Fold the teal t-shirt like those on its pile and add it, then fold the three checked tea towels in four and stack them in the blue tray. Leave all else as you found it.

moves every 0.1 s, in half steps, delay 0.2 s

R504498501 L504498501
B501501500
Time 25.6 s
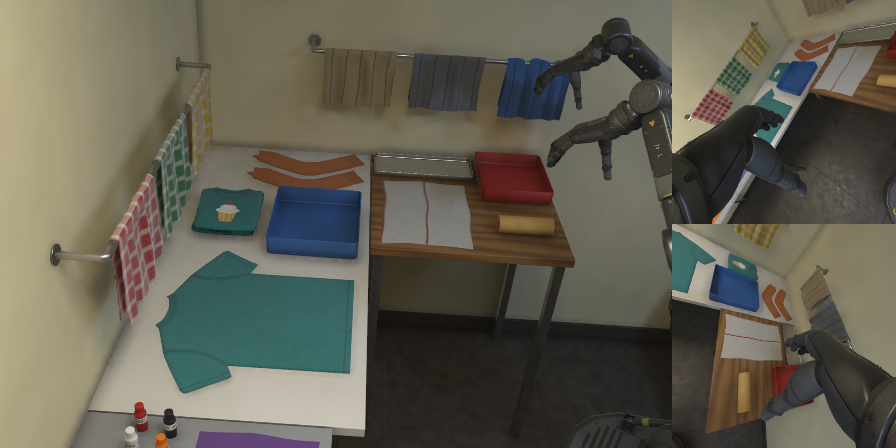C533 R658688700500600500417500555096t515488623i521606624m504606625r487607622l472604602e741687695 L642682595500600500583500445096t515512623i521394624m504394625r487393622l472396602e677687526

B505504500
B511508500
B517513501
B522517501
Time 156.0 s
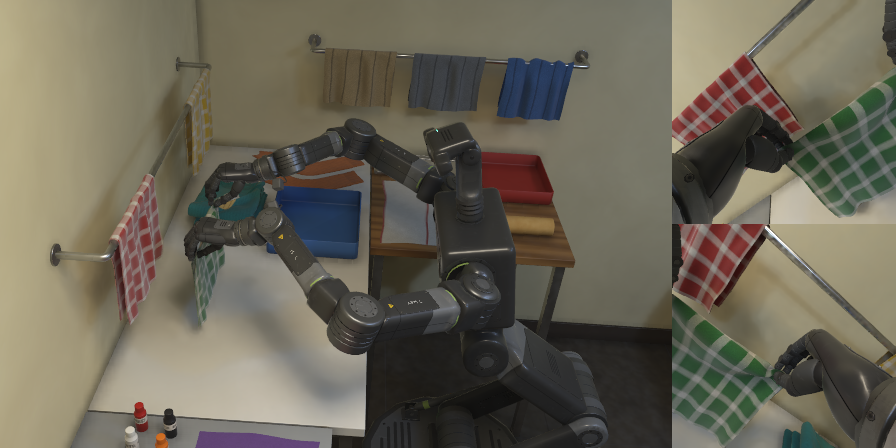C533 R432744646447585496415447493000t516538624i522554626m504554626r487549621l473549609e526729713 L429744590448585510583553484000t516462624i521447625m503448626r488451620l472451609e520731517

hold
hold
hold
hold
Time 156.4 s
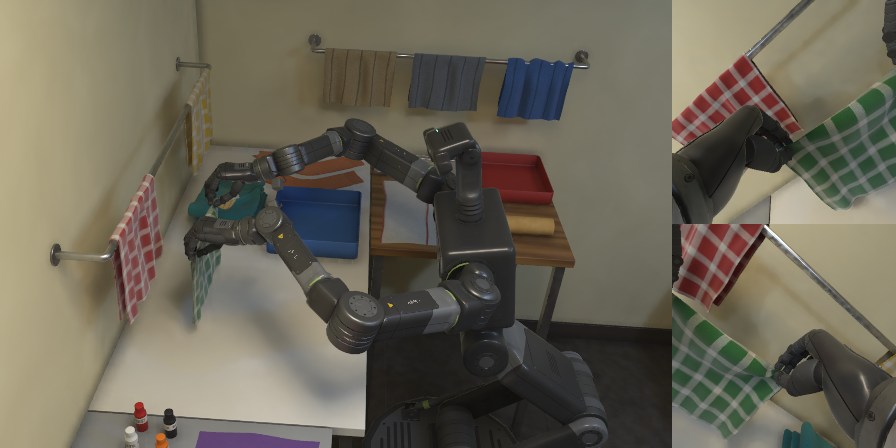C533 R432744646447585495415447493000t516538624i522554626m504554626r487549621l473549609e526729713 L429744591448585510583553484000t516462624i521447625m503448626r488451620l472451609e520731517

hold
hold
hold
hold
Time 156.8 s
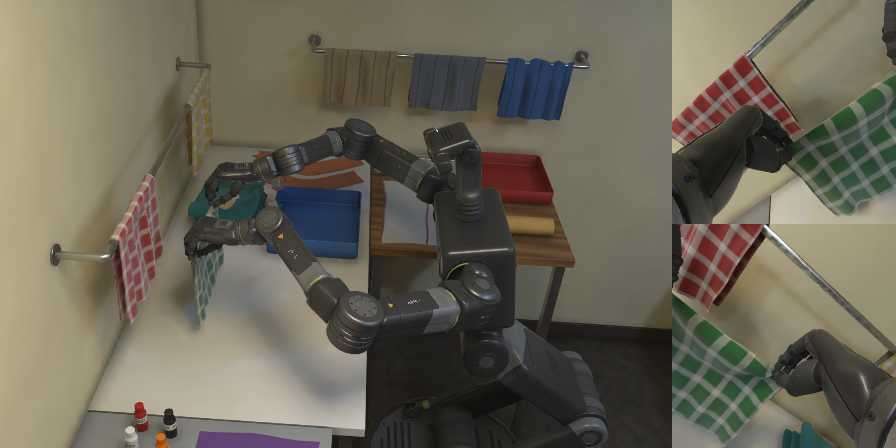C533 R432744646447585496415447493000t516538624i522554626m504554626r487549621l473549609e526729713 L429744591448585510583553484000t516462624i521447625m503448626r488451620l472451609e520731517

hold
hold
hold
hold
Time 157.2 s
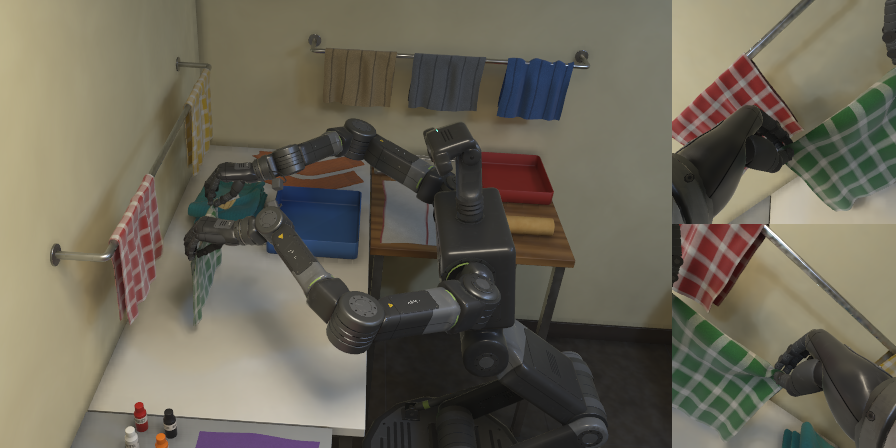C533 R432744646447585496415447493000t516538624i522554626m504554626r487549621l473549609e526729713 L429744591448585510583553484000t516462624i521447625m503448626r488451620l472451609e520731517

hold
hold
hold
hold
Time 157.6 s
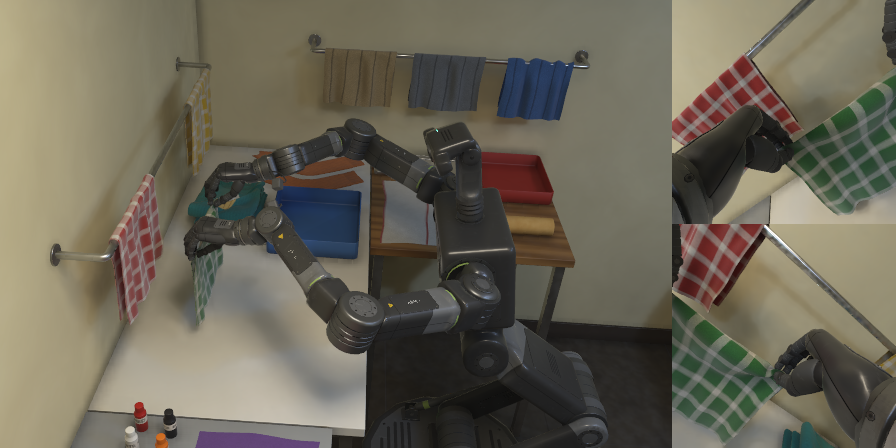C533 R432744646447585496415447493000t516538624i522554626m504554626r487549621l473549609e526729713 L429744591448585510583553484000t516462624i521447625m503448626r488451620l472451609e520731517

hold
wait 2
R506512501e502500502 L506512499
R510528500 L510526500
R518542499 L516542499
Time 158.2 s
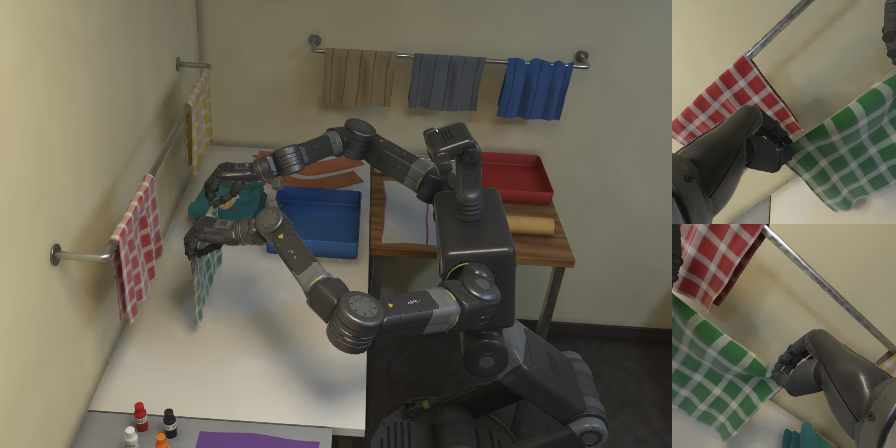C533 R432744646447585496415447493000t516538624i522554626m504554626r487549621l473549609e526729713 L429744591448585510583553484000t516462624i521447625m503448626r488451620l472451609e520731517

R525548499 L522548500e505520485
R535550498 L533550498
R543550498 L543546498
R554544496 L553542498
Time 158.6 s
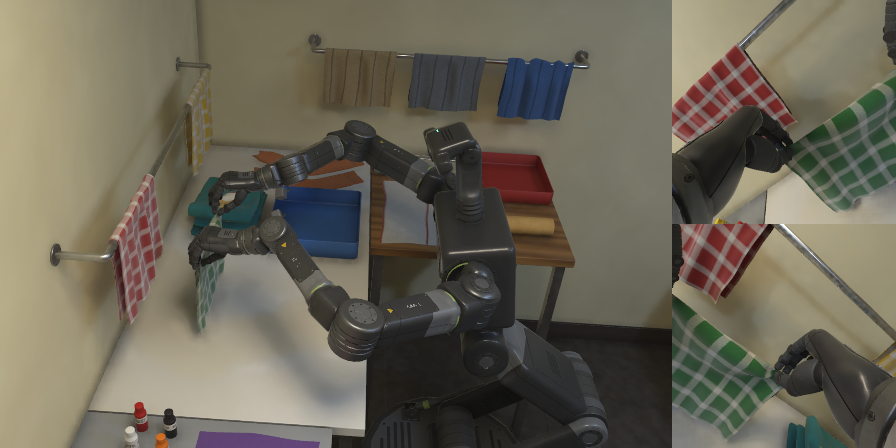C533 R435752646447585496416447493000t516538624i522554626m504554626r487549621l473549609e526732715 L432752590448585510583553484000t516462624i521447625m503448626r488451620l472451609e520735515

R557538499e512514521 L558538497
R558536497e512514521 L558538497
R555538498e511516518 L558540497
R553544498500500500500e509522516 L553544498500500500500
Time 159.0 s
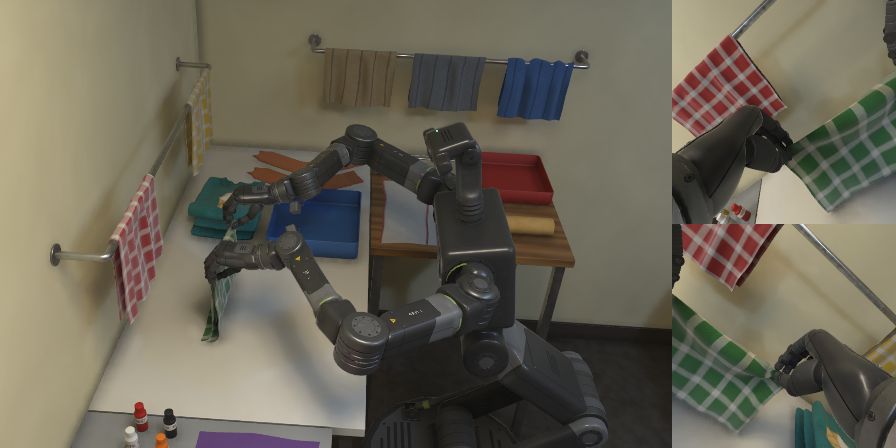C533 R444761645447585495416447493000t516538624i522554626m504554626r487549621l473549609e528737720 L441761590448585510583553484000t516462624i521447625m503448626r488451620l472451609e523739510

R551546497500500502500e508522514 L551544497500500502500
R552546495 L551544497
R551548497 L551548497500500502500
R551544497502500502500 L549546499e511522486
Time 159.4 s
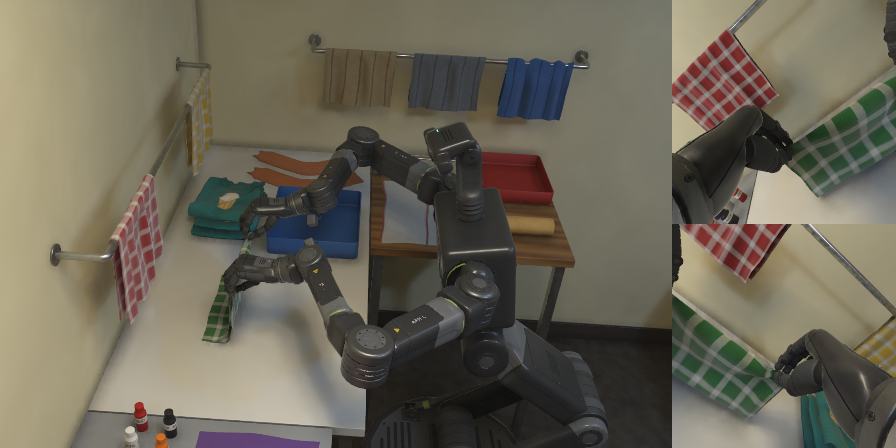C533 R455770645446584495416446493000t516538624i522554626m504554626r487549621l473549609e531741723 L452770589447584510583554484000t516462624i521447625m503448626r488451620l472451609e526744505

R551546497 L551546499502500502500e510522488
R551546497500500502500 L551544497
R551548497500500502500 L551548497500500502500
R549546497500500502500 L549546497500500502500
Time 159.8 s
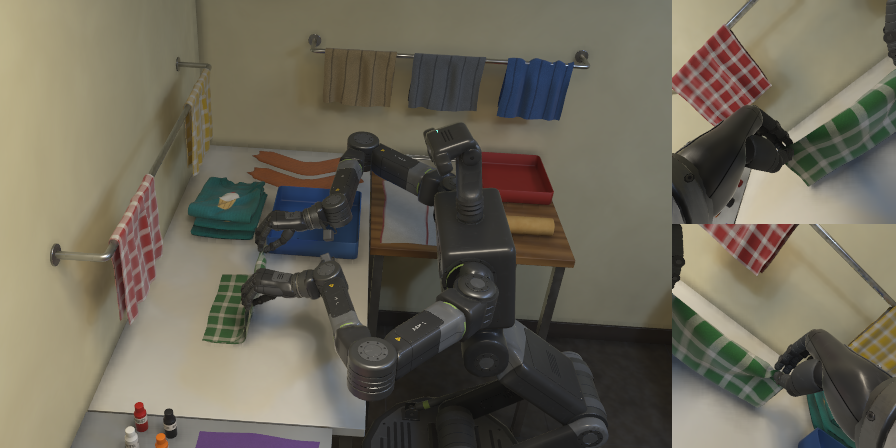C533 R465779644445583496417445493000t516538624i522554626m504554626r487549621l473549609e532746725 L462779589446583511582555484000t516462624i521447625m503448626r488451620l472451609e528749503

R549546497500500502500e502530500 L551546497500500502500
R551546497499500504500e502530500 L551546497502500502500
R549544497 L549544499
R545542498 L545542498500500502500
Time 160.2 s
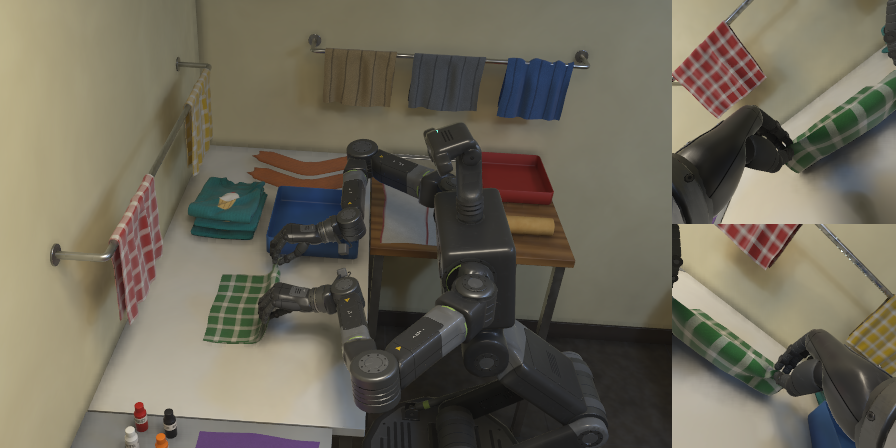C533 R475789644444583495418444493000t516538624i522554626m504554626r487549621l473549609e532753726 L472789588444582511581557485000t516462624i521447625m503448626r488451620l472451609e531755501

R539536499500500502500 L539534499
R535530498 L533530498500500502500
R529522499 L527522499e504514499
R516512499 L518514499e500504500
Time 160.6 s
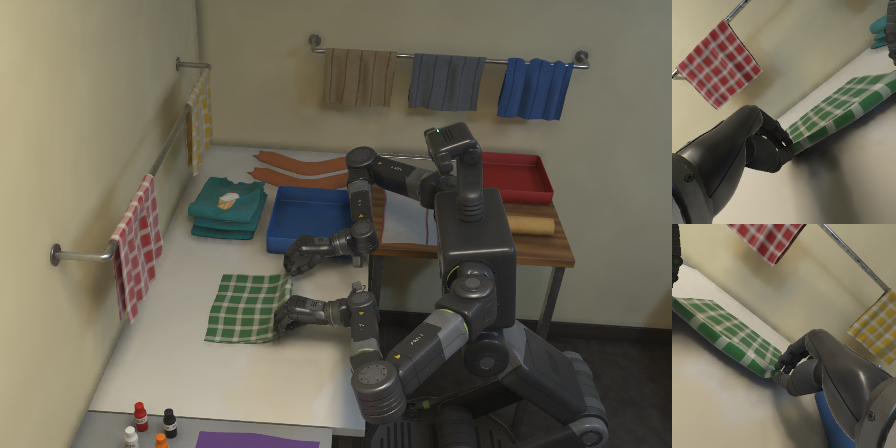C533 R483798643442581495419442493000t516538624i522554626m504554626r487549621l473549609e533760726 L481798588443581511580558485000t516462624i521447625m503448626r488451620l472451609e532761500

hold
hold
hold
hold
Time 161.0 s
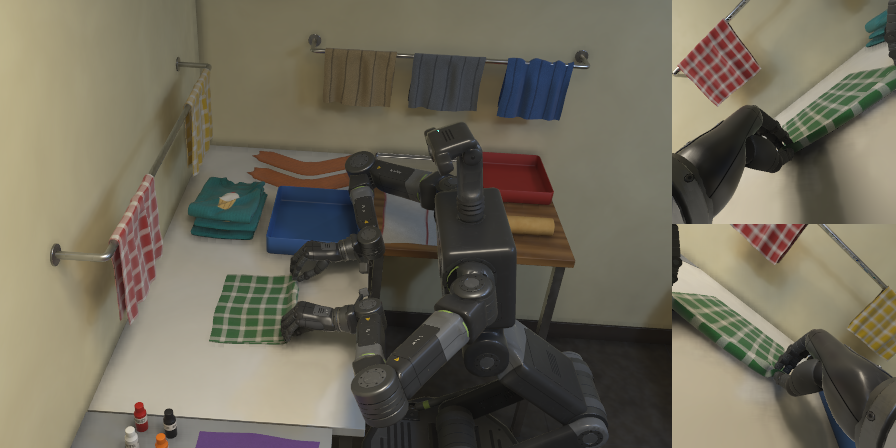C533 R487801643442581495419441494000t516538624i522554626m504554626r487549621l473549609e533763725 L484801587443581511580558485000t516462624i521447625m503448626r488451620l472451609e533763500

hold
hold
R502498498
hold
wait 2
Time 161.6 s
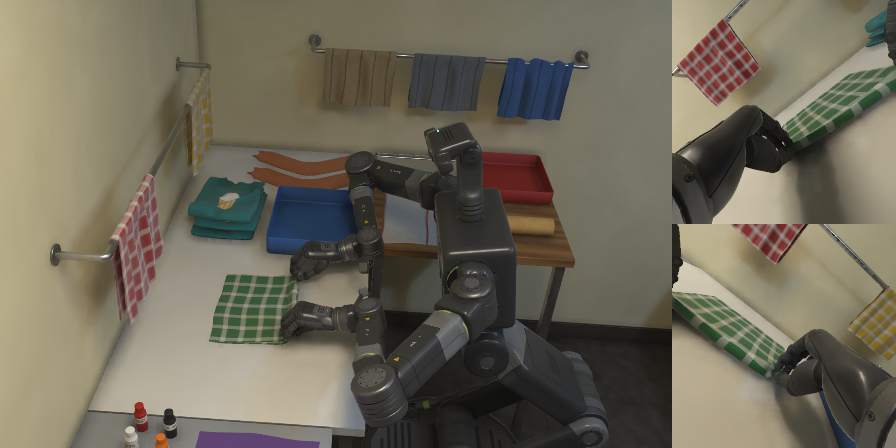C533 R487801643442581495419442493000t516538624i522554626m504554626r487549621l473549609e533763725 L484801587443581511580558485000t516462624i521447625m503448626r488451620l472451609e533763500

hold
R502496500 Lr500499500
R502496500501500496500t500509497i499495498m500498499r500504501l499504501 L502498500500500498500t500492497i500504498m501501498r500496501l499497501
R502496500501500494500t499497500i499506500m500508500r500509501l498514501 L502496500499500494500t500504500i500494500m500491500r500491501l499488501
R502496500501500492500t499487500i499515500m500513499r500519501l499521501 L502496500498500491500t499513500i500485500m500487499r500482501l500481501
R504496501502500488500t499484501i500516500m500514500r500515500l500517500e496482499 L504496501498500487500t499516501i500484500m500483500r500486500l501480499
R504496501501500486500m500511500l501509499 L504494501497500485500
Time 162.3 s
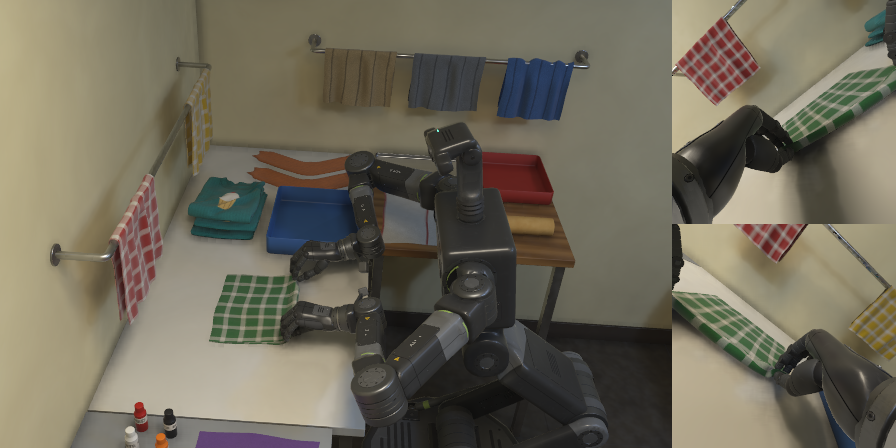C533 R487801643444582495418443493001t516539624i521555626m504555626r487552621l472553610e533762725 L484801587444582511581557485000t516461623i521446625m504446625r488447621l471447610e533763500

R506492499501500484500r500506500l501506499 L504490501497500483500m500493500r500493500
R506488501502500480500t500498500 L506488501495502481500
R508476500502494476500 L506478499494506477500
R508464500503488472500 L506466499493512472500
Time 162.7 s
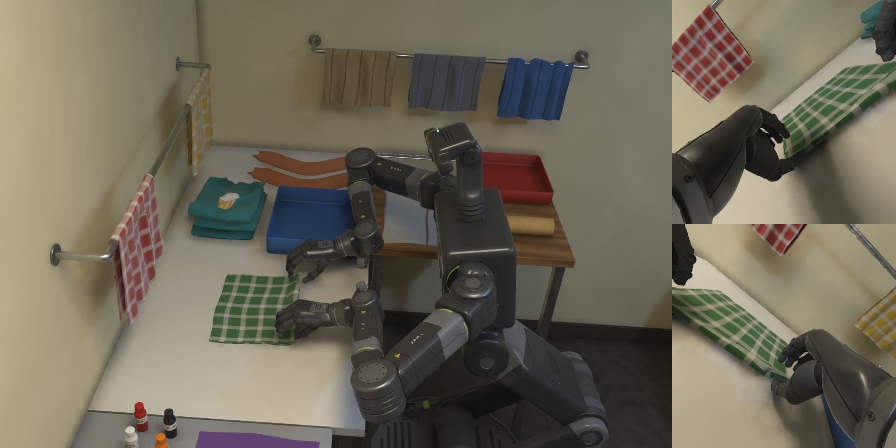C533 R488801643451587496413451493031t515524625i521570626m504570625r487568621l472570609e532759725 L485800587452587509586548484032t515476624i521430625m504430625r488433621l472428609e532760500

R508458500506484471500r500501500e513440517 L508458500491516470500
R506460501506482471500 L508460500493516472500
R502464498504476476500 L511462496494518478500
R499466496505470483500 L512468492495520485500
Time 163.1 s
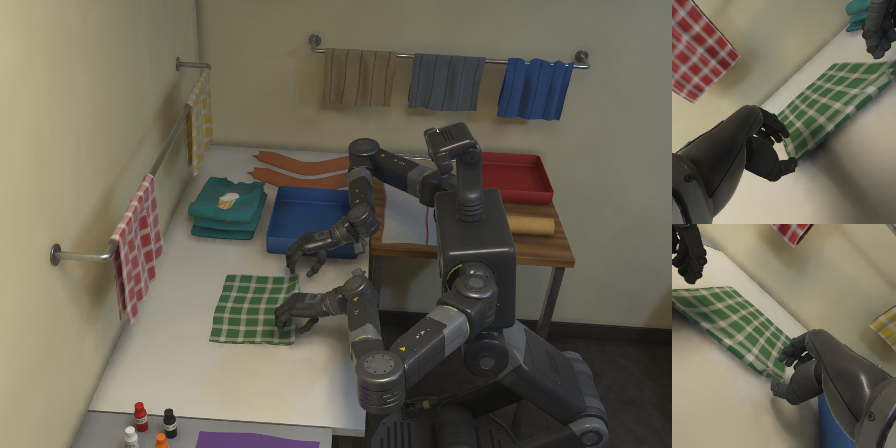C533 R490795643468595496406468486032t515523624i521571626m504571625r487570622l472573609e534750727 L486795587470595508592531475033t515477624i521430625m504429625r488429622l472427609e533752498

R497468493505468487500 L513468486494520487500
R496468489504468489500 L512470482494520489500
R496472487504468489500 L510470478494520489500
R495472485504466489500 L509474475494520489500
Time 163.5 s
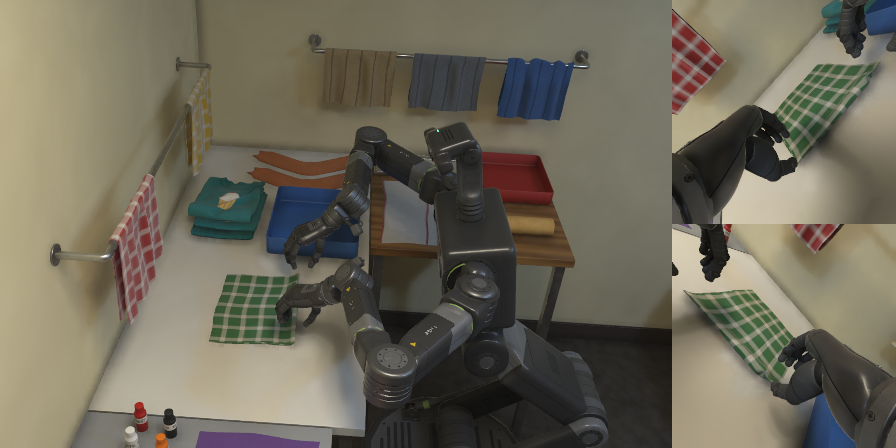C533 R490789642483598495407482467032t515523624i521571626m504571625r487571622l472573609e537743730 L489789586483598507591518462033t515477624i521430625m504429625r488429622l472427609e536745495

R495476483504466489500e497478493 L504476476496520489500e525482484
R497478481504466491500e494480491 L502478478496520489500
R502482478503466494500e492488490 L502480480497520493500
R505482474502466498500e488496488 L502484480496518497500
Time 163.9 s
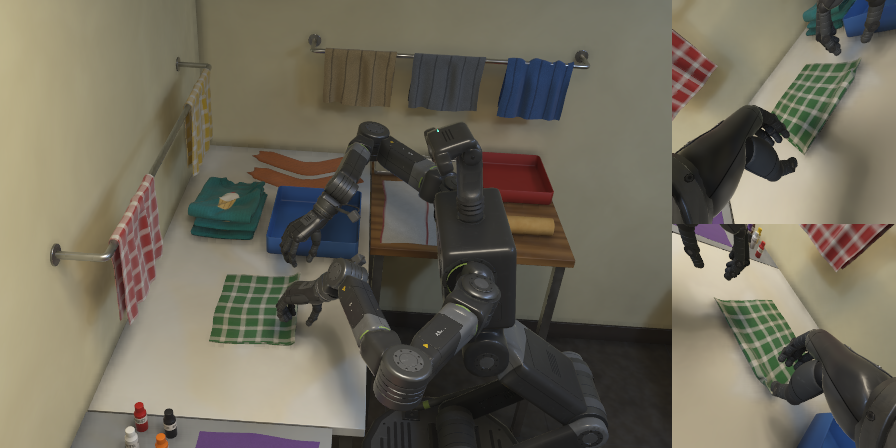C533 R489784639492600495416491446032t515523624i521571626m504571625r487571622l472573609e537739730 L491784581491600505586510449033t515477624i521430625m504429625r488429622l472427609e542742492

R509484471502466500500e486496485 L502484480498518500500
R512484468502464500500 L500484480498518498500
R518484461502464500500 L500484480498518498500
R520484457502464500500 L500484480498518498500
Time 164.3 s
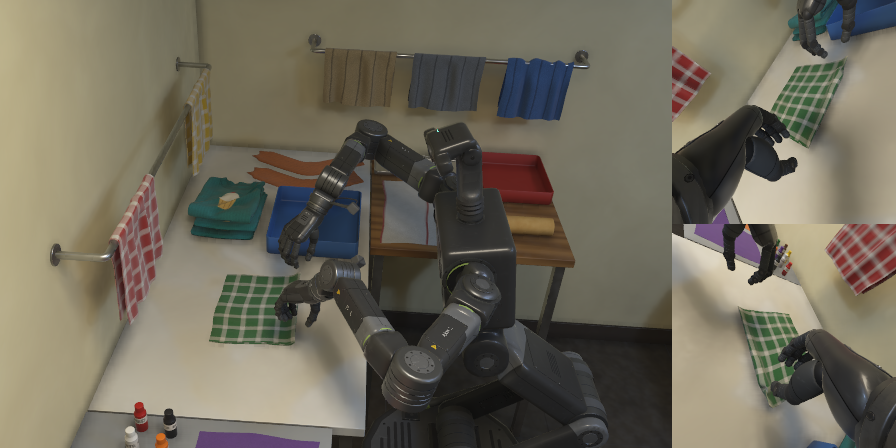C533 R490781634495600496431494427032t515523624i521571626m504571625r487571622l472573609e535737728 L491781577495600503578506438033t515477624i521430625m504429625r488429622l472427609e546741489

R525486454502466498500 L500484480498518500500
R526486450500466498500 L497486481498518500500
R531486445500466498500 L497486481498518500500
R534486439500464500500e468496453 L498486479498518498500
